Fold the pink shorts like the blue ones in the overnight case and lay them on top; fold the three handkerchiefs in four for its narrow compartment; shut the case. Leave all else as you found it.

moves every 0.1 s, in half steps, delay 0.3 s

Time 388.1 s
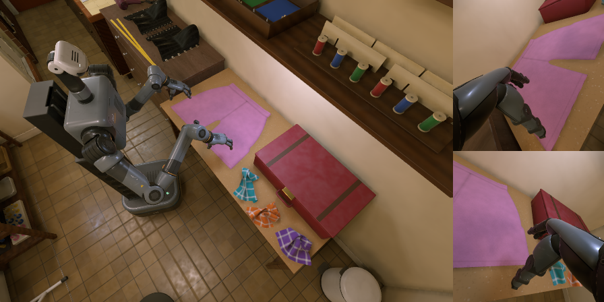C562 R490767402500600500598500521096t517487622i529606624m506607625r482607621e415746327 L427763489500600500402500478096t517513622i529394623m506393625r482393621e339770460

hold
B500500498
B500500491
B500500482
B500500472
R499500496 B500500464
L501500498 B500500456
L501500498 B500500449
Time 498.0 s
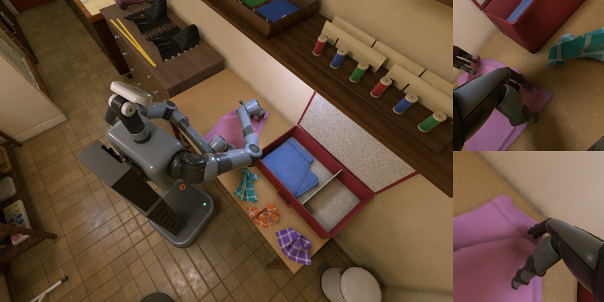C562 R549794468489599491573514567096t517487622i529606624m506607625r487540566e528725367 L506793395482598492412480458031t517486623i527420625m506457575r487459567e418741445

R500502500 L500502500
hold
L500502500
R498502499 L500502500i500501500
hold
R500502500
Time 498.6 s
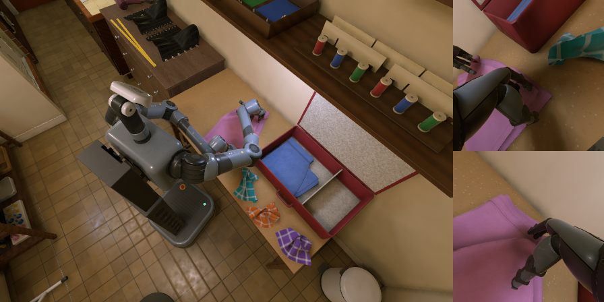C562 R549794468489599490573514567096t517487622i529606624m506607625r487540566e528725367 L506794395482598492412480458031t517486623i527421625m506457575r487459567e418742444

R500502500 L498502499
R500502500
R500502500
R500502500
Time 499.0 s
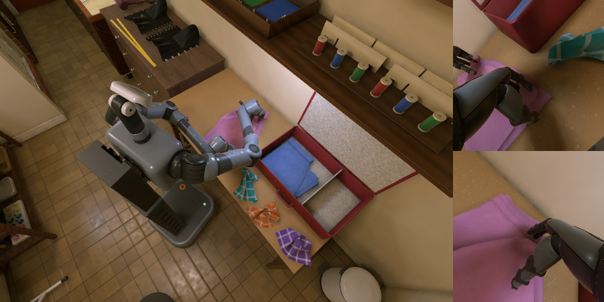C562 R549795468489599490573514567096t517487622i529606624m506607625r487540566e527726367 L506794395482598492412480458031t517486623i526421625m506457575r487459567e418742444

hold
hold
hold
R503500503 L499502498
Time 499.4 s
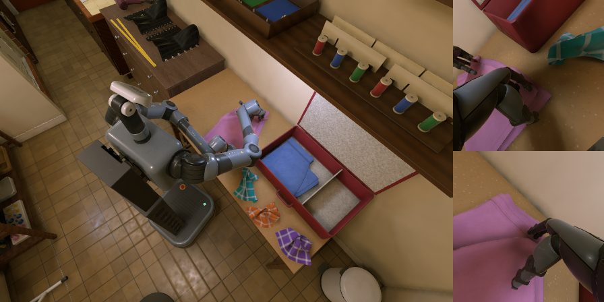C562 R549795468489599490573514567096t517487622i529606624m506607625r487540566e527726367 L506794395482598492412480458031t517486623i526421625m506457575r487459567e418742444

R507500504 L497502495499500502500
R510502507 L496502493i500499500
R512502508 L494500492
R510502507 L492502491
R510502507 L494502492i500501500
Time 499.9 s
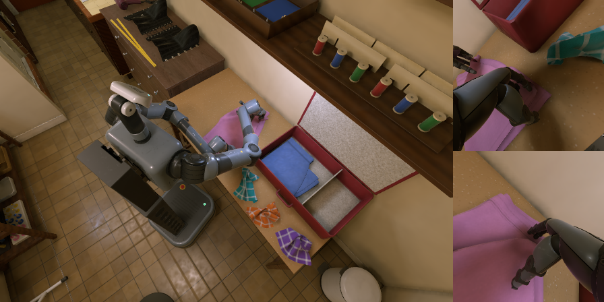C562 R550796469489599490573514567096t517487622i529606624m506607625r487540566e527726368 L505794395481598491412479458031t517486623i526421625m506457575r487459567e418742444

R512502508 L495502490
R512502508 L495502490
R510502507 L495502490i500502500
R510500507 L495502490
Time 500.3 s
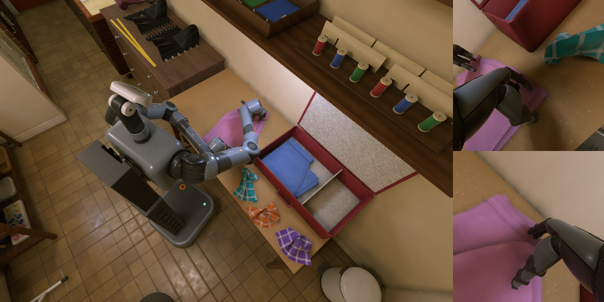C562 R552796471489599490573514567096t517487622i529606624m506607625r487540566e526726370 L504794393481598492412480457032t517486623i527419625m506457575r487459567e418742444

R510500507m500502499 L493502490
R512502508 L493502490i500503500
R512502508 L495502490
R512500508i500501500 L495500490
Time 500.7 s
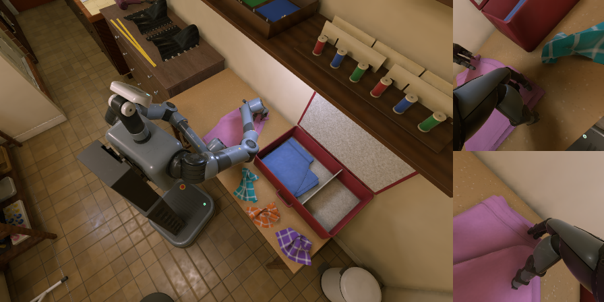C562 R555796472489599490573514567096t517487622i529606624m506606625r487540566e524725373 L503794392482598492412480457032t517486623i527420625m506457575r487459567e418743443

R508500507 L496500493
Rm500501500
L499502498
hold
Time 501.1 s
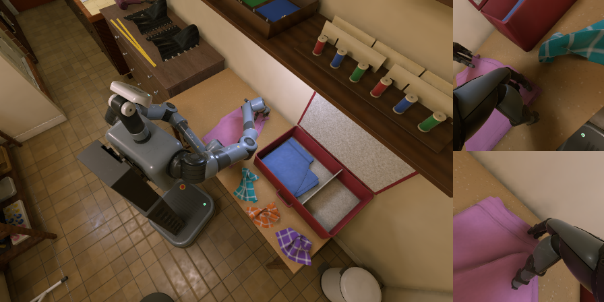C562 R557796474489599491573514567096t517487622i529606623m506607624r487540566e523725376 L502794390481598492412480457031t517486623i526421625m506457575r487459567e418743443

hold
Rm500500501
R501494498t500505502i499494501m500493501 L500494500
R499480496501500498500t500511502i499489501m500488500 L501482502501500498500
R497472495t500511501i499490500m500489499 L502474507
R497468497502500499500t500511500i499492499m500489500 L504472507501500498500i500499500
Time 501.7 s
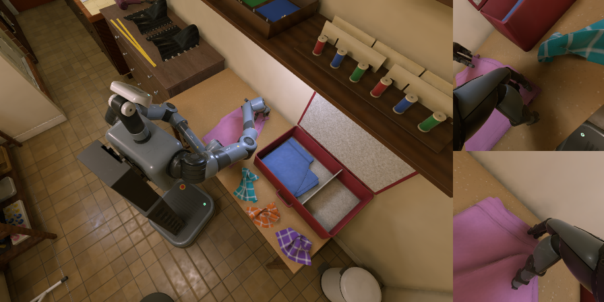C562 R557796474489599491573514567096t517487622i529605624m506607625r487540566e522725376 L502794389481598491412479457031t517486623i526421625m506457575r487459567e418744443

R499468498503500497500t500511500i499492499m500489500 L504472507501500498500
R499470496t500508501i500497500m500494500 L502472507501500496500
R496472491502492499500t500503500m500499500 L498474522501508496500i500499500
R496474478502478499500t500503500i500498500m500498500 L489478551501520496500
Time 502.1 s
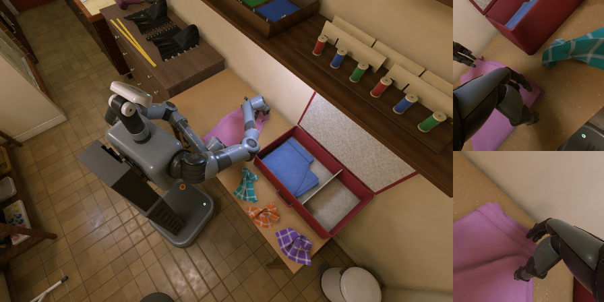C562 R557790473491599492573512567074t517501624i528591625m506593624r487540566e525723373 L502789391483598492412481457031t517486623i526422625m506457575r487459567e418743444

R492478469502468499500t501515499i499491500m500492499r500501498 L484480568499526496500
R491480466502466499500t500500499i500499500m500498500r500501500 L483482574500528494500
R493480467504466499500t500497500i500501500r500500501e526482447 L482482576500530494500e444466557
R494480465504466499500 L484482577500530494500
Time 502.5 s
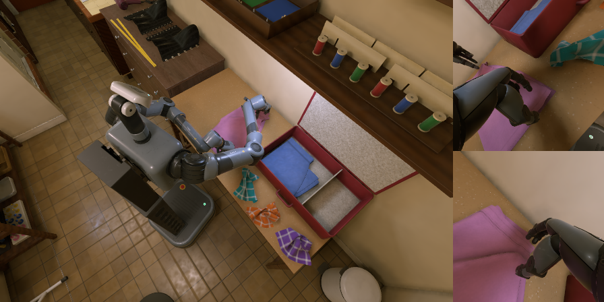C562 R557784470494600493565509575063t517508624i527587625m506587624r487540566e529722367 L501783399485599494407484466031t517486623i526421625m506457575r487459567e414740449

R494480465502466499500 L484482577500530494500
R493478467502466499500 L482482576499530496500
R493480467502466499500 L482482576499528496500
R494480465502466499500 L484482577500528494500
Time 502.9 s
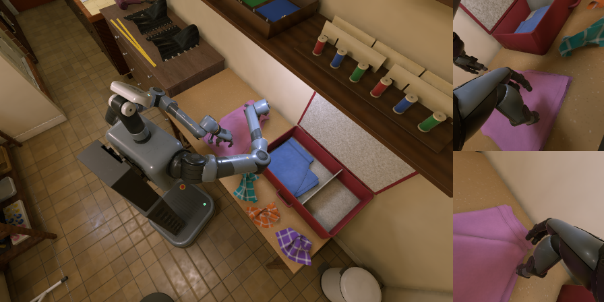C562 R555780462497600495544506590061t517508624i527586625m506586624r487540567e535719355 L498779415489599498401489488031t517486623i526421625m506457575r487459567e402733461

R491488466502468501500 L490488570500528494500
R484502470502468501500 L497502560499528498500
R479512471501468502500 L505512556499526498500
R479514471499468502500 L508516552499526498500
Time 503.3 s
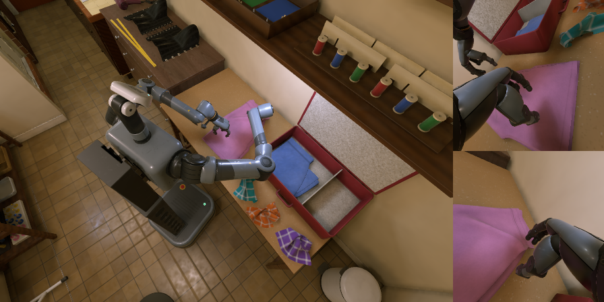C562 R553775455500600497519503598062t517508624i527586625m506586624r487540567e538714346 L494776432493600500401493511031t517486623i526421625m506457575r487459567e389725469

R479514473500466500500 L508514552499526498500
R477516472502466501500 L507514554499526498500
R477514470501468502500e502494486 L507514554499526498500
R479514471499468502500e501492488 L508514552499526496500
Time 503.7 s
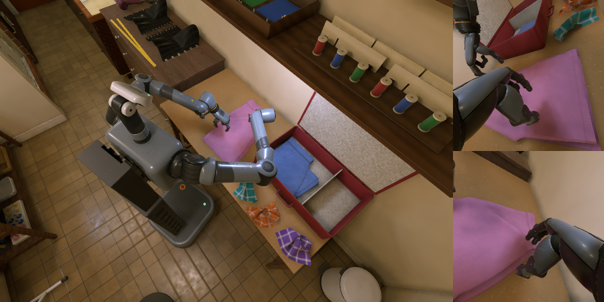C562 R549778449500600497494503600062t517508624i527586625m506586624r487540567e539713340 L495778444495600501405495532031t517486623i526421625m506457575r487459567e387719471

R479514471500466500500 L508514552501528496500
R479514471502466501500 L507514554501528498500
R477514470502468501500 L508514552499526498500
R477514472500468500500 L508514552499526498500
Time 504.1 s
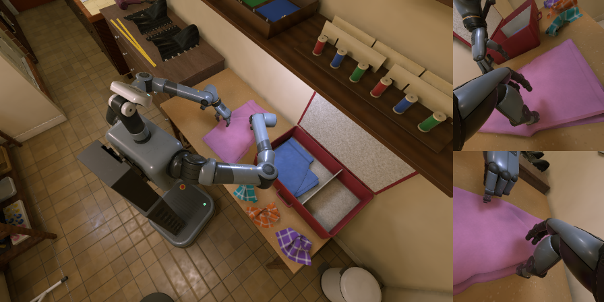C562 R544781442500600498469502595062t517508624i527586625m506586624r487540567e540712336 L497781456497600501414497550031t517486623i526421625m506457575r487459567e389717472

R477516470499466502500 L507514554501528498500
R479516473499466502500 L507514554501528498500
R485510479500476500500 L505510539501520498500e541496489
R493504490500488500500 L503504518501510498500
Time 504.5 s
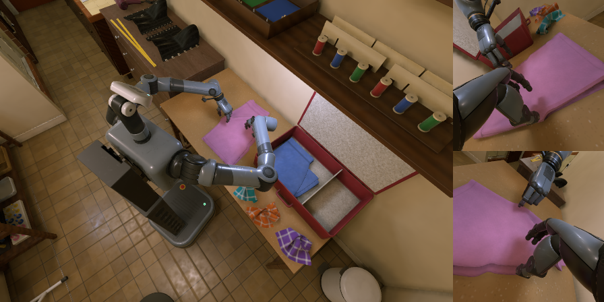C562 R539784436501600500446501584062t517508624i527586625m506586624r487540567e539712333 L499784467499600500426499567031t517486623i526421625m506457575r487459567e396719470

R497500497
hold
hold
Lt500501500i500498500
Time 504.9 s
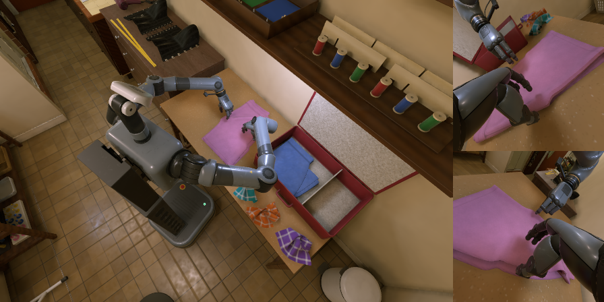C562 R537786432500600500434500575062t517508624i527586625m506586624r487540567e539714333 L500786474500600500435500576031t517486623i526421625m506457575r487459567e404719468

Lt500506501i501492501m500498511
Lt500516501i502482501m500486533
Lt500522500i502481500m500456546
Lt500519497i502483497m500443535
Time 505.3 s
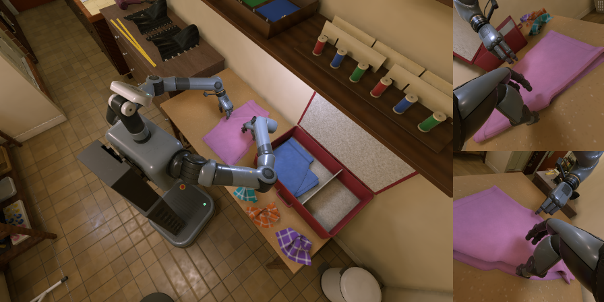C562 R536786432500600500434500575062t517508624i527586625m506586624r487540567e539714333 L500786474500600500435500576032t517487623i527420625m506457576r487459567e404719468

Li501490497m500458514
Lm500476501
Lm500489500
hold
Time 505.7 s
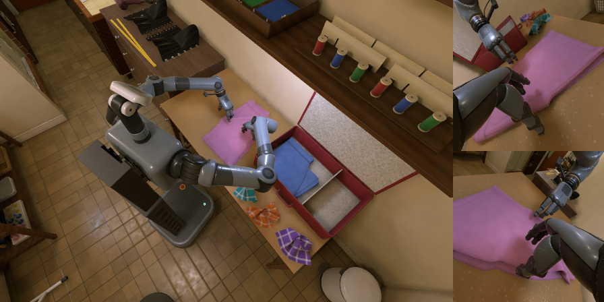C562 R536786432500600500434500575062t517508624i527586625m506586624r487540567e539714333 L500786474500600500435500576091t516510622i529398625m506409625r487459567e404719468

Lm500498500
hold
hold
hold
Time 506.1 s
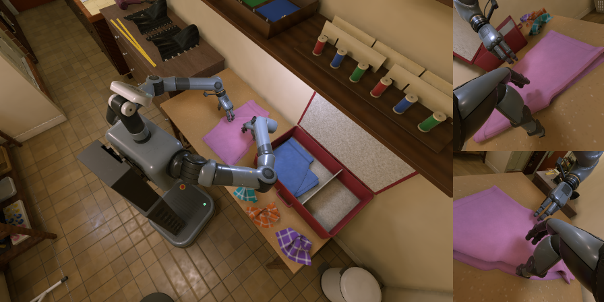C562 R536786432500600500434500575062t517508624i527586625m506586624r487540567e539714333 L500786474500600500435500576096t516512622i529397624m506393625r487459567e404719468

hold
hold
hold
hold
hold
Li500497499
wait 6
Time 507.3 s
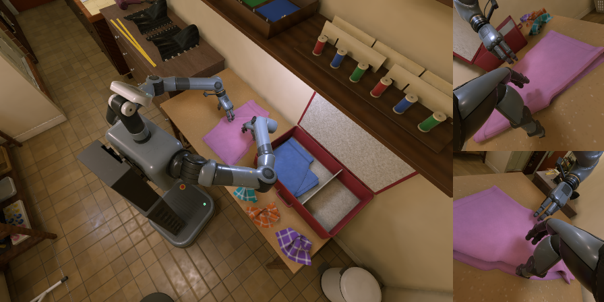C562 R536786432500600500434500575062t517508624i527586625m506586624r487540567e539714333 L500786474500600500435500576096t516512621i529394623m506393625r487459567e404719468

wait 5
R500504500 L501502498498500499500t500491502i500502501m500502500
R500510500501500502500 L503506497497500497500t500485502i499507501m500507500
R498512499 L505510497497500497500t500482502i499511501m500511500
R498510499502500501500 L505510497497500497500i499512500m500511499
R498510499502500501500 L503508497497500497500t500495500i499511500m500511500
R498510499503500503500 L503506497497502497500t500498500i500501500m500501500
R500510500 L506508495497502497500t501491499i500503500m500503500r500500499
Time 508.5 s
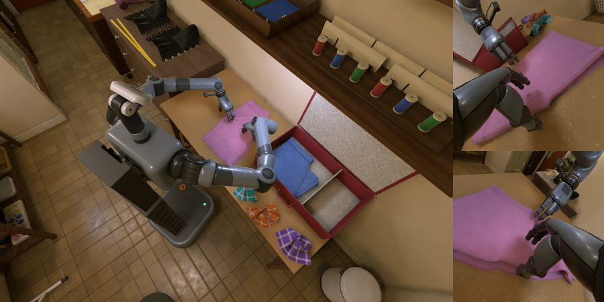C562 R536788432499600500434499575062t517508624i527586625m506586624r487540567e539715333 L500788473501600498435502576081t516499624i528402625m506400625r487459567e404720467

R500512500 L506508495497500497500t500499500i500504500m500505500r500501500
R500512500502502501500 L505508497497500497500m500505500
R498510499 L503508497497500497500t500502500i500501500m500501500
R498508499501500502500 L504508495497500497500t500502500i500501500m500502500
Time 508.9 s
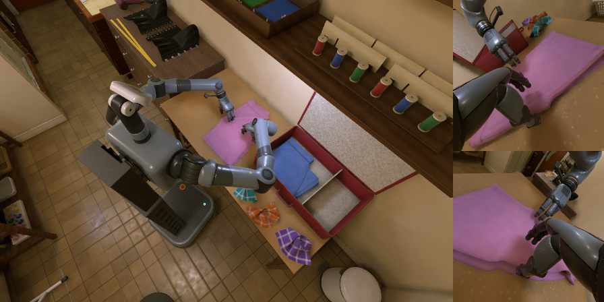C562 R536790432498600502434497575062t517508624i527586625m506586624r487540567e538716333 L501789472504600495436506576066t517491624i528409625m506408625r487459567e406721466

R498510499501500502500 L503508497497500497500r500499500
R500512500502500501500 L502510499
R500514500 L500512500
R500512500 L500512500
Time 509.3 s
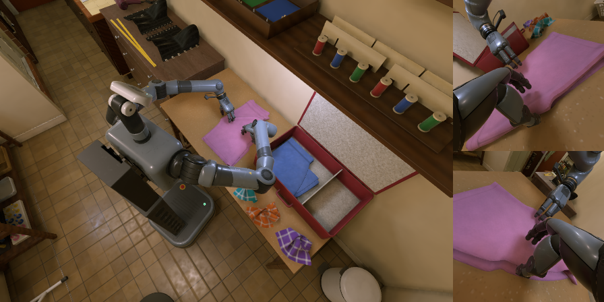C562 R536793432497600503435496576062t517508624i527586625m506586624r487540567e538718333 L503791471506600493436509576062t517491624i527414625m506412625r487460567e407723465

R500512500 L500510500
R500512500 L500510500
R500512500 L500510500
L500506500
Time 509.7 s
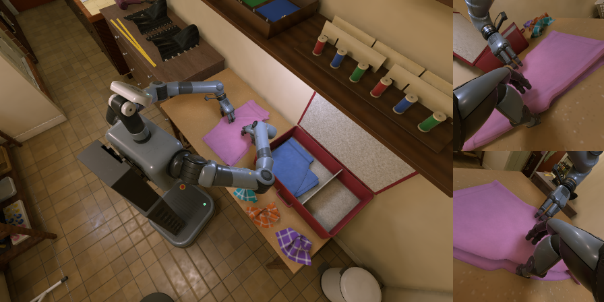C562 R536796432497600504435495576062t517508624i527586625m506586624r487540567e537719333 L503794471506599492436510576062t517492624i527414625m506414625r487459567e408724464

hold
hold
L498500499
R500504500 L498504499
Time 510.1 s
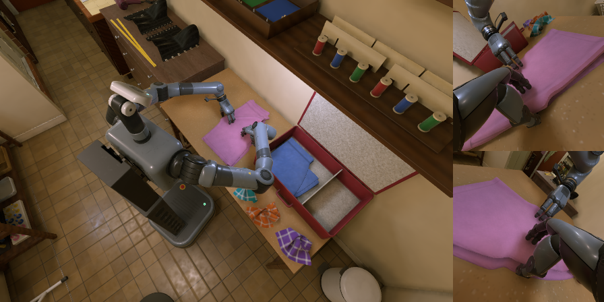C562 R536798432497600504435495576062t517508624i527586625m506586624r487540567e537721334 L503796471507599492436510576062t517492624i527414625m506414625r487459567e408725463

R500506500 L500506500
R500508500 L500508500
R500508500 L500510500
R500508500
R500508500 L498508499
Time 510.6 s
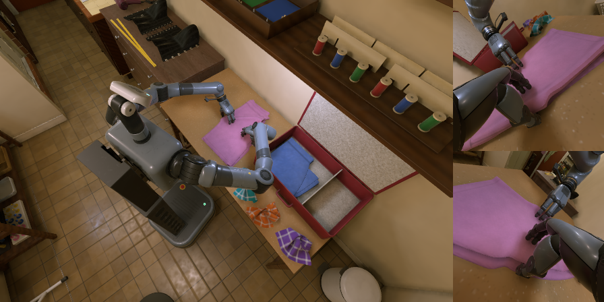C562 R536799432497600504435495576062t517508624i527586625m506586624r487540567e537721334 L503796471507599492436510576062t517493624i527414625m506414625r487459567e409725463

R500510500
hold
R500508500
L500510500t500499500
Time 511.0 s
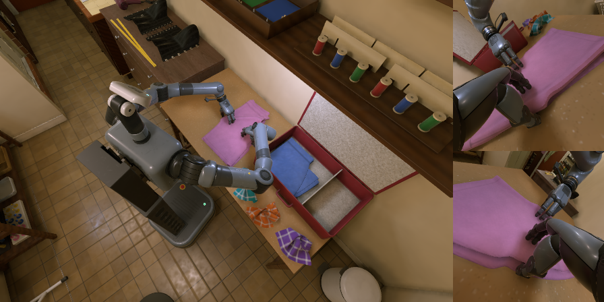C562 R536799432497600504435495576062t517508624i527586625m506586624r487540567e537721334 L503796471506600493436510576062t517493624i527414625m506414625r487459567e409725463

Rt499499500
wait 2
Rt500500499 L500510500501500502500
R500508500498500499500 L501508498508500509500t501499500
Ri500499500 L502508499508502509500
hold
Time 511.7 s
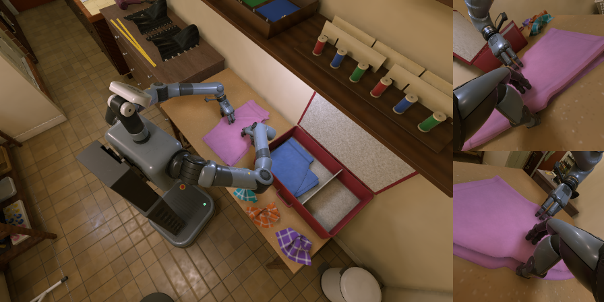C562 R536799432497600504435495576062t517507624i527586625m506586624r487540567e537721334 L503796471506600493436509576062t516493623i527414625m506414625r487459567e409725463

L498508501502500501500
R500508500t500500501m500500501 Lt500501500
Li500499500
hold
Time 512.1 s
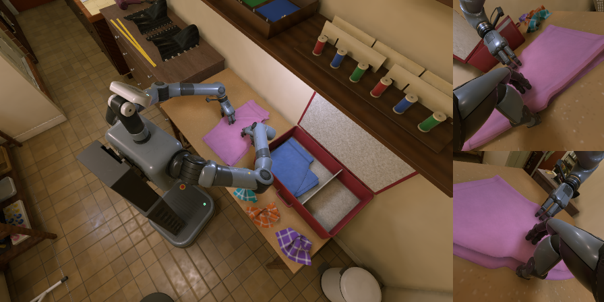C562 R536799432497600503435496576062t517507623i527586625m506586624r487540567e537721334 L503796471502600497436503577061t517492623i527415625m506414624r487459567e410724463

Lm500500501
Rt500501500
hold
Rt500505500i500495500m500495500 L500510500t500494500i500505500m500505500
R499510502 L503510497
R497510503t500505500m500495500 L503508497i500505500m500505500
R497508503t500505500i500495500m500495500 L501510498t500496500i500505500m500505500
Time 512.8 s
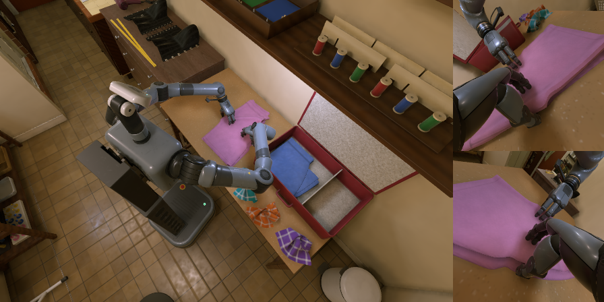C562 R536799432498600503435496576062t517507624i527585625m506586625r487540567e537721334 L503796471503600498436504577062t517493623i527414625m506414624r487459567e409724463

R497508503t500505500i500495500m500495500 L502510499t500496500i500505500
R497510503t500505500i500495500m500495500 L503510497t500496500i500505500m500504500
R497510503t500505500i500495500m500495500 L501510498t500496500i500505500m500504501
R497508503i500495500m500495500 L501510498t500496500i500505500m500504501
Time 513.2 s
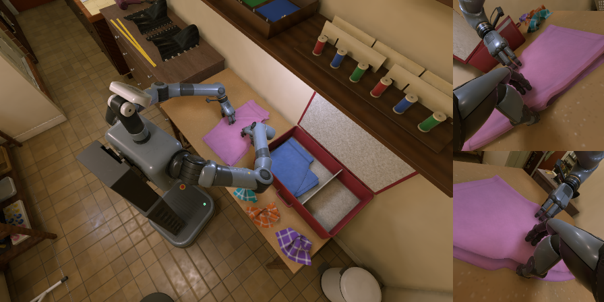C562 R535799433498600504435496576056t517509624i527581625m506582625r487540567e537722335 L504796470503600497436504577052t517487623i527418625m506418624r487459567e410725463

R497510503t500505500i500495500m500495500 L502510499i500505500m500504501
R496510505t500505500i499495500m500495500 L502510499t500496500i500505500m500505500
Ri499494500m500495500 L501510498i500505500m500505500
R499508504t500505500i499494500m500495500 L501512498t500496500i500505500m500505500
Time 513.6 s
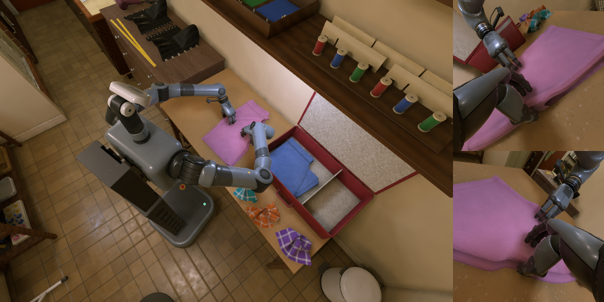C562 R534799434498600504435496576048t516512624i526576625m506577625r487540567e536722335 L504796469503600497436504577043t517482623i526423625m506423624r487459567e410725462

R499510504t500505500i499494500m500495500 L502512499t500496500i500505500m500504500
R499510504t500505500i499494500m500495500 L502510499t500496500i500505500m500504500
R499510504t500505500i499493500m500495500 L502510499t500495500i500505500m500504501
R499510504t501506500i499493500m500495500 L502512499t500495500i499505500m500504501
